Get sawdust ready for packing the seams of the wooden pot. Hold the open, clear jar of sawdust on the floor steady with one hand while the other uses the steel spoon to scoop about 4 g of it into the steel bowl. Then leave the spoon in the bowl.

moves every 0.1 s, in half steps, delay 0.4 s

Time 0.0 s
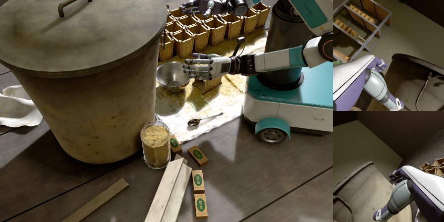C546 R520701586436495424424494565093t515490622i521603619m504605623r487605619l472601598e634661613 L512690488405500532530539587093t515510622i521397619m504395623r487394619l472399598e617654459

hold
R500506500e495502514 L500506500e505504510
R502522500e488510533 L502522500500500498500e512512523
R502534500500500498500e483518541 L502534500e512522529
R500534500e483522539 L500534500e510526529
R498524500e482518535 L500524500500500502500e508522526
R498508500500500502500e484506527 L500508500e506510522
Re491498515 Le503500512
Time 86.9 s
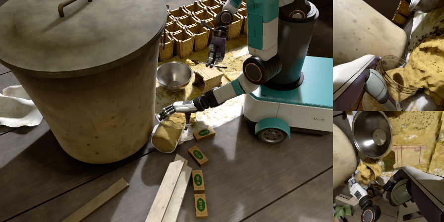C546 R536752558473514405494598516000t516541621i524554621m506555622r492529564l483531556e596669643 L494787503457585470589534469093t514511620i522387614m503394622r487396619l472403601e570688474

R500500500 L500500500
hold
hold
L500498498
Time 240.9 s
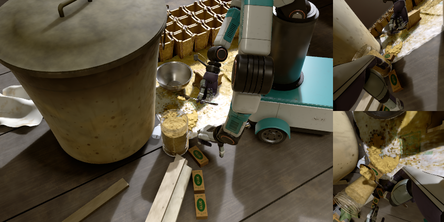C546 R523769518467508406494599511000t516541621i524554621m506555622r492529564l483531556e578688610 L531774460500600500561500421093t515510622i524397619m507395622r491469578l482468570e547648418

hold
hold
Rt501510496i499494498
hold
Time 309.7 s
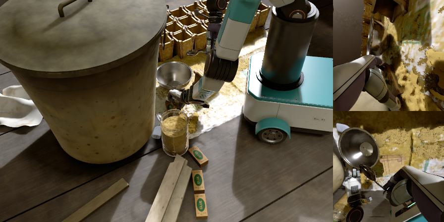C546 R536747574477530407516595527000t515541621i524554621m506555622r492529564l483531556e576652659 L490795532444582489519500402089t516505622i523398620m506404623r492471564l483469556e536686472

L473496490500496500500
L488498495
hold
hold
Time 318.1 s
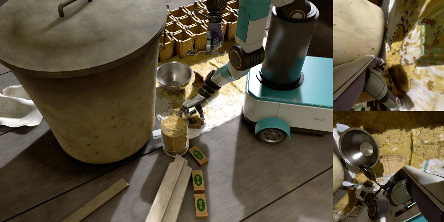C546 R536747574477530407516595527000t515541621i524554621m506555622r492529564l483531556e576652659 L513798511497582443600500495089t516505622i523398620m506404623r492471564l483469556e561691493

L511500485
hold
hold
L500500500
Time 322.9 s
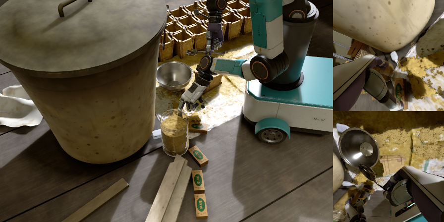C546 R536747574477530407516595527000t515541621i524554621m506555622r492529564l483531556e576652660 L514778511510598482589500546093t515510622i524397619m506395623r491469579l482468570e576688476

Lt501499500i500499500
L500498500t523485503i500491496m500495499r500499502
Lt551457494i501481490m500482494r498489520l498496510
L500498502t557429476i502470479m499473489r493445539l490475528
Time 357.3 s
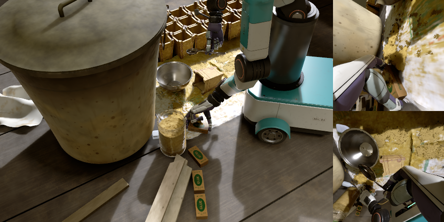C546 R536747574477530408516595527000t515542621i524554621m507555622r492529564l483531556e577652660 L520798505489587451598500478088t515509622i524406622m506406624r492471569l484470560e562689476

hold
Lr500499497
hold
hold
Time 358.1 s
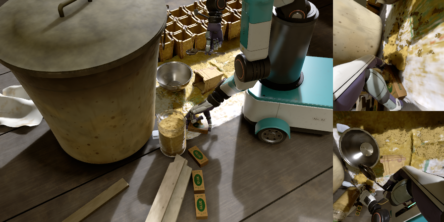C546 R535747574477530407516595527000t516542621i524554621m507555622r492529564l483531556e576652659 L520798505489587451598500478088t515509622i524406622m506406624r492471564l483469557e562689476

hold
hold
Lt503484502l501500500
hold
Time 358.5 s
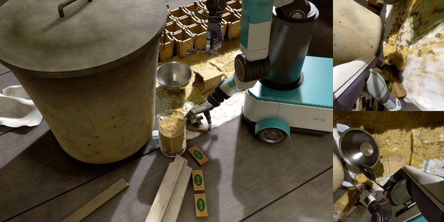C546 R535747574477530407516595527000t516542621i524554621m507555622r492529564l483531556e576652659 L520798505489587451598500478088t515509622i524406622m506406624r492471564l483469557e562689476

hold
hold
hold
hold
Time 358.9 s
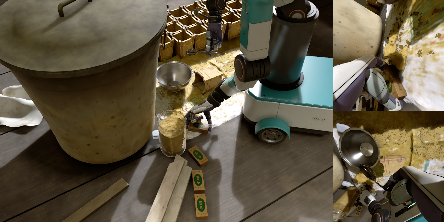C546 R535747574477530407516595527000t516542621i524554621m507555622r492529564l483531556e576652659 L520798505489587451598500478088t515509622i524405622m506406624r492471564l483469557e562689476

Lt501484502
hold
hold
hold
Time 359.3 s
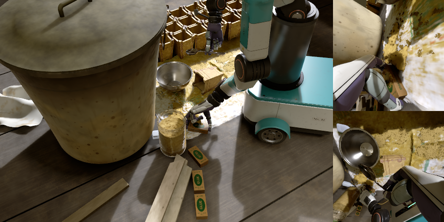C546 R535747574477530407516595527000t516542621i524554621m507555622r492529564l483531556e576652659 L520798505489587451598500478088t516509622i524405622m506406624r492471564l483469556e562689476

hold
hold
hold
Rt502511495
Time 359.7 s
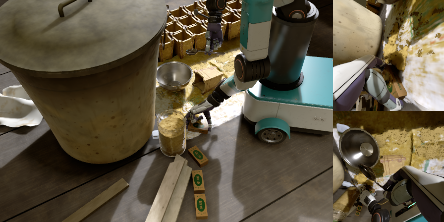C546 R535747574477530407516595527000t516542621i524554621m507555622r492529564l483531556e576652659 L520799505489587451598500479088t515509622i524405622m506406624r492471564l483469556e562689476

hold
hold
hold
hold
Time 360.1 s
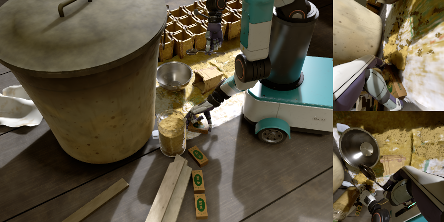C546 R535747574477530407516595527000t516542621i524554621m507555622r492529564l483531556e576652659 L520798505489587451598500479088t515509622i524405622m506406624r492471564l483469556e562689476

hold
hold
hold
hold
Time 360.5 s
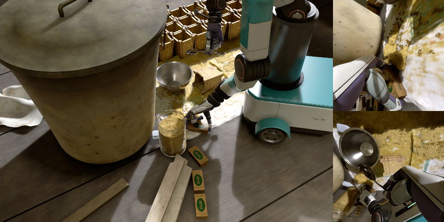C546 R535747574477530407516595527000t516542621i525554621m507556622r492529564l483531556e576652659 L520798505489587451598500479088t515509622i524405622m506406624r492471564l483469556e562689476

hold
hold
hold
hold
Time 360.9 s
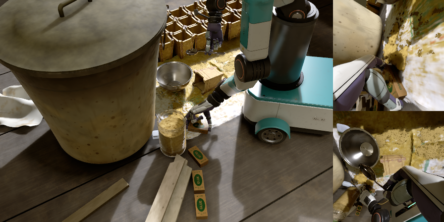C546 R535747574477530407516595527000t516542621i525554621m507556622r492529564l483531556e576652659 L520798505489587451598500478088t515509622i524405622m506406624r492471564l483469556e562689476

hold
hold
hold
R502500500
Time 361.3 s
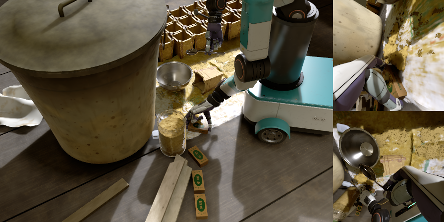C546 R535747574477530407516595527000t516542621i525554621m507556622r492529564l483531556e576652659 L520798505489587451598500479088t515509622i524405622m506406624r492471564l483469556e562689476

hold
R500498500
hold
hold
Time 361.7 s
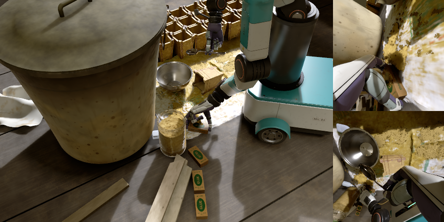C546 R536747574477530407516595527000t516542621i525554621m507556622r492529564l483531556e577652659 L520798505489587451598500478088t515509622i524405622m506406624r492471564l483469556e562689476

hold
hold
hold
hold
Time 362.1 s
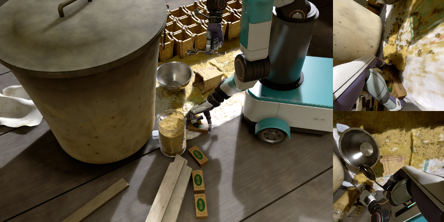C546 R536747574477530407516595527000t516542621i525554621m507556622r492529564l483531556e577652659 L520798505489587451598500478088t515509622i524405622m506406624r492471564l483469556e562689476

L498490498
L496482494502500500500
R500500500 L493482490e496494472
L495486492502498500500e494496478
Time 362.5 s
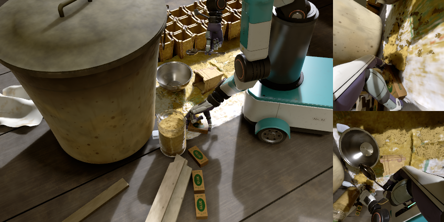C546 R535747574477530407516595527000t516542621i525554621m507556622r492529564l483531556e577652659 L520798505489587451598500478088t515509622i524405622m506406624r492471564l483469556e562689476

L498492496
hold
L500498500
hold
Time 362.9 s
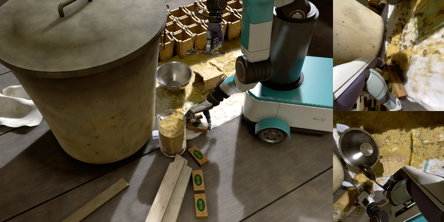C546 R536747574477530407516595527000t516542621i525554621m507556622r492529564l483531556e577652659 L519796504489587452598500478088t515509622i524405622m506406624r492471564l483469556e562689472

L498498502500502500500t500485502
L487486509500508500500
L473476516500514498500t501486502m500499500r499500500l501500502
L463478517500522498500
L457486519500530500500t502487502
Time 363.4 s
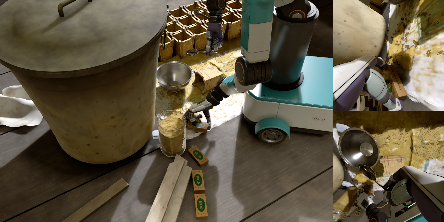C546 R536747574477530407516595527000t516542621i525554621m507556622r492529564l483531556e577652659 L519795503490587452598500479088t515509622i524405622m506406624r492471564l483469556e562688470

L457494519500534500500l501500502
L459500519500536500500i499511502r500499500
L459500515500536500500l501500502
L461500515500534500500
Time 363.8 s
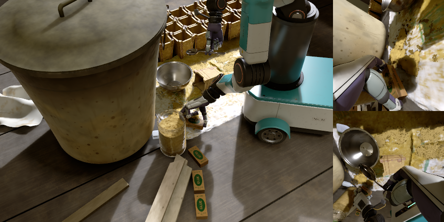C546 R536747574477530407516595527000t516542621i525554621m507556622r492529564l483531556e577652659 L514791506486587454595499469088t514509622i524405622m506406624r492471564l483469557e560687467

L459500517500534500500
L457500517500536500500
L457500517502534500500e455490493
Rt503510496m499495498 L459502513502532500500
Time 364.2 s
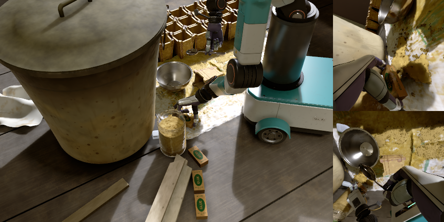C546 R536747574477530407516595527000t516542621i525554621m507556622r492529564l483531556e577652659 L505791510475587458585499448089t515509622i524405622m506405624r492471566l483469558e553686463

L458508503500526500500
L460512495500522500500
L465516490500516498500
L475520490500510498500
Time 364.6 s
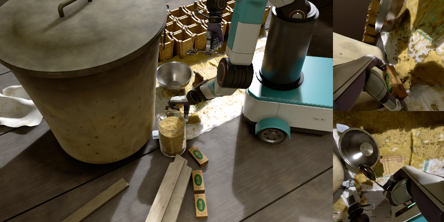C546 R535747574477530407516595527000t516542621i525554621m507556622r492529564l483531556e577652660 L495791514464587467566499425089t515510622i524405622m506405624r492470566l483469558e544684462

L488522497
L496522500
L511512509
L521502515
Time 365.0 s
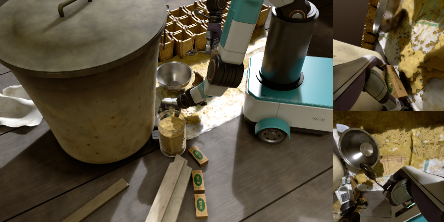C546 R536747574477530407516595527000t517542621i525554621m506555622r492529564l483531556e577652659 L486794514459587473552498415089t515510622i524405622m506405624r492470566l483469558e537683463

L525500520
L524500520
L521498519
R500498500 L519496515
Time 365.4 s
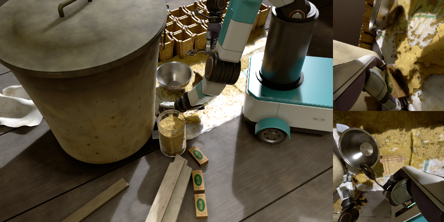C546 R536747574477530407516595527000t517542621i525554621m506555622r492529564l483531556e577652659 L485798514459587474550498414089t515510622i524405622m506405624r492470566l483469558e537685468

L509484507
L498470498500496502500
L491466493500494502500
Rt501510495 L496472496
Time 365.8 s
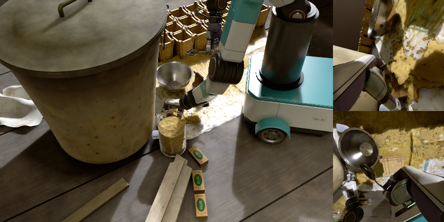C546 R536747574477530408516595527000t517542621i525554621m506555622r492529564l483531556e577652659 L490798519459587474550499414089t515510622i524405622m506405624r492470566l483469558e540686470

L498484498
L500494500
hold
hold
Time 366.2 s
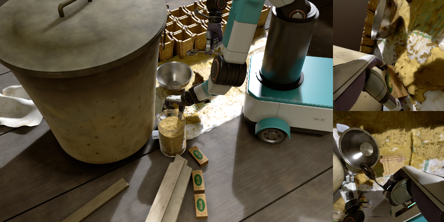C546 R535747574477530407516595527000t517542621i525554621m506555622r492529564l483531556e577652659 L491794519459587474552499415089t515510622i524405622m506405624r492470566l483469558e541685465

hold
hold
hold
L497500508500506500500
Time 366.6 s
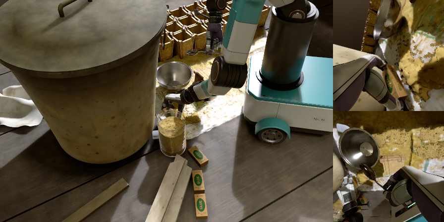C546 R535747574477530407516595527000t516542620i525554621m506555622r492529564l483531556e577652660 L490791519459587473553499415089t515510622i524405622m506405624r492470566l483469558e541684463

L489502519500516500500
L482506527500524500500
L478508534500530500500e468498522
L479508540500534500500e466498527
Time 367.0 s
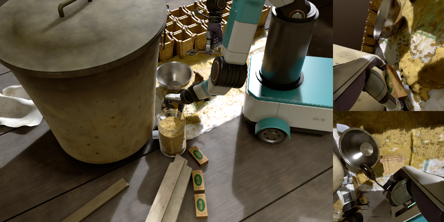C546 R535747574477530407516595527000t516541620i525554621m506555622r492529564l483531556e577652659 L490791519459587473553499415089t515510622i524405622m506405624r492470566l483469558e541684463

L481508541500534500500e470500530
L491510537500530500500e478502532
L500512534500526500500
L506516532500524500500
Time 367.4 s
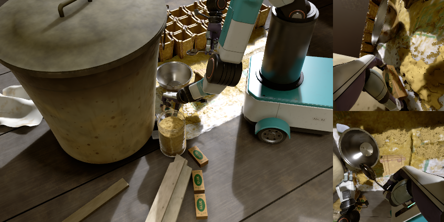C546 R536747574477530407516595527000t516541620i525554621m506555622r492529564l483531556e577652660 L487792525455587481538499407089t515510622i524405622m506405624r492470566l483469558e536684466

L508516531500522500500
L506512526500516500500
L505508518502512500500
L515502509
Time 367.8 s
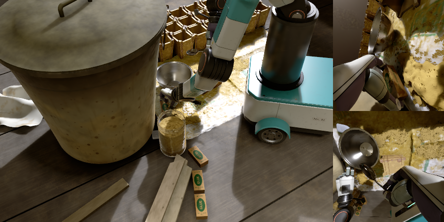C546 R536747574477530407516595527000t516541620i525554621m506555622r492529564l483531556e577652660 L484795533451587491515499401089t515510622i524405622m506405624r492470566l483469558e531684473

L524500500500502498500
L530500498
L528498496
L528498494
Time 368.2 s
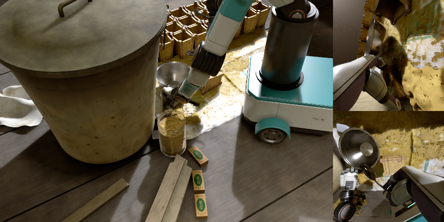C546 R536747574477530407516595527000t516541620i525554621m506555622r492529564l483531556e577652659 L486798539450587498502499400089t515510622i524405622m506405624r492470566l483469558e525684481

L527500490
L527500486t501488501i499513501r499500499l501500502
L525498484
L523498484
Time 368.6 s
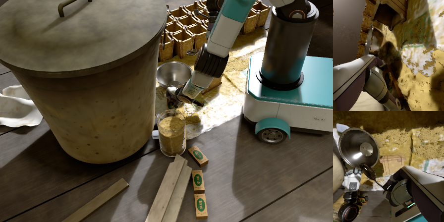C546 R536747574477530407516595527000t516541620i525554621m506555622r492529564l483531556e577652659 L491798539451587499501499400089t515510622i524405622m506405624r492470566l483469558e529684478

L517496487
L505482490500496502500
L494468494
L487464493500496500500
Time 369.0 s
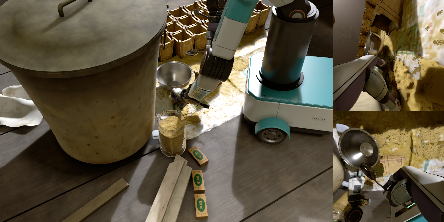C546 R536747574477530407516595527000t516541620i525554621m506555622r492529564l483531556e577652660 L497798536451587499501499400088t515509622i524407622m506405624r492471566l483469559e533685473

L490468497500496500500
L496482498
R500500500
hold
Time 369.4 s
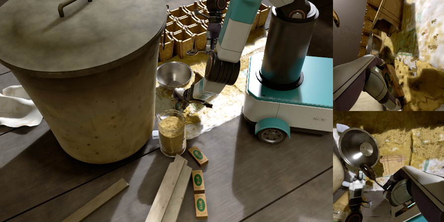C546 R536747574477530407516595527000t516541620i525554621m506555622r492529564l483531556e577652660 L499794534451587498503499400087t515508622i524407622m506405624r492471567l483469559e537685467

L498498500
hold
R500498500
hold
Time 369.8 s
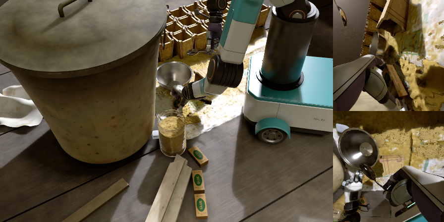C546 R536747574477530408516595527000t516541620i525554621m506555622r492529564l483531556e577652659 L498790534451587497504499400087t515508622i524407622m506405624r492471567l483469559e538683463

L500500498500498500500
Rt500510496 L491500491500492500500
L483500481500484500500
L472502470500476498500
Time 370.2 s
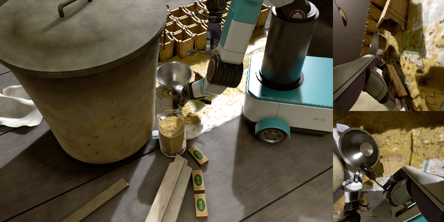C546 R535747574477530407516595527000t516541620i525554621m506555622r492529564l483531556e577652659 L497790533451587497504499400087t515508622i524407622m506405624r492471567l483469559e538683463

L465504462500470498500
L461504457498466500500
L461506459498464500500
L465514464500468498500
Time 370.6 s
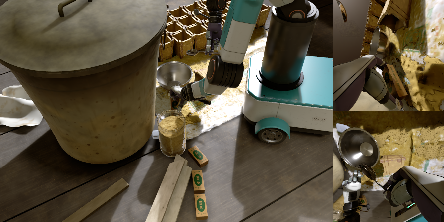C546 R536747574477530407516595527000t516541620i524554621m506555622r492529564l483531556e577652659 L495790531451587494511499401087t515508622i524407622m506405624r492471567l483469559e538683463

L474522472500476500500
L485528483500488500500
L498528496
L512516501
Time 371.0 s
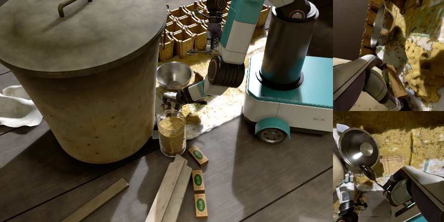C546 R536747574477530407516595527000t515541620i524554621m506555622r492529564l483531556e577652660 L487792522455587481535498406087t515508622i524407622m506405624r492471567l483469559e539684463

L524504502
L530498502
L528498502
L530500502
